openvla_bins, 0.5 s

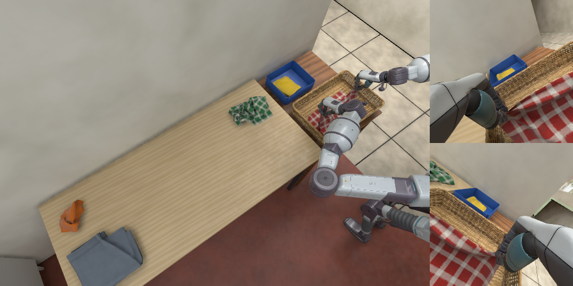R 888 -351 1670, -2 37 93, -61 -74 28, 0, tips 20 48 153, 29 58 153, 5 62 154. L 658 -187 1609, -2 36 93, 61 75 -27, 0, tips 20 -46 154, 31 -63 155, 7 -62 154. Base. Camera 1500, -4 -43 -90

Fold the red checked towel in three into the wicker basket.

109 122 167 138 119 129 0 128 128 128 128 128 128 128 128 128 114 125 165 138 119 128 0 128 128 128 128 128 128 128 128 128 128 128 128
